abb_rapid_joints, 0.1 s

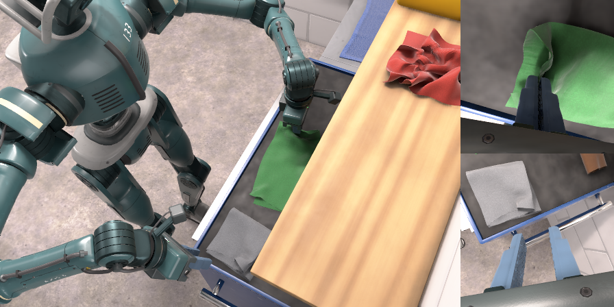R joints 92 72 -81 114 96 -69 -39, 471 -260 580, 36 36 -86, 93 -21 30, 27. L joints 58 38 -58 99 67 -103 60, 471 187 430, 0 -1 -100, 15 -99 1, 2. Torso joints 498. Base. Camera 736 -403 1417, -34 39 -86, 86 49 -12
T_ROB_R: MoveAbsJ [92.0,72.2,-81.2,114.0,96.3,-69.0,-39.4], vmax, fine, tool0;
T_ROB_R: g_MoveTo 27.1;
T_ROB_L: MoveAbsJ [57.8,37.9,-57.9,98.8,66.8,-102.9,59.9], vmax, fine, tool0;
T_ROB_L: g_MoveTo 2.0;
Set_torso [498.2];
Set_base [0.0,0.0,0.0];

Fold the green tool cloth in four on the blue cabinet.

T_ROB_L: MoveAbsJ [57.3,38.2,-58.1,98.7,66.3,-102.2,59.0], vmax, fine, tool0;
T_ROB_L: g_MoveTo 0.0;
Set_base [-0.1,0.0,0.0];
